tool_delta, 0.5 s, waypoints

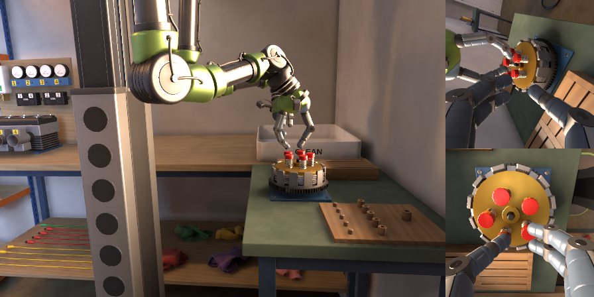R 194 177 902, 0 100 0, -100 0 2, 20, tips 0 -20 145, 12 18 147, -12 18 146. L 195 151 1031, -2 48 -88, -14 87 48, 20, tips 0 19 146, 12 -18 146, -12 -18 147. Base. Camera 1167, -1 20 98, 100 3 0

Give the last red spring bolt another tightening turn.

R494514511501500444499t500500500i500499499m500500500 L500500500500500500501t500500500i500500500m500500500 B500500500
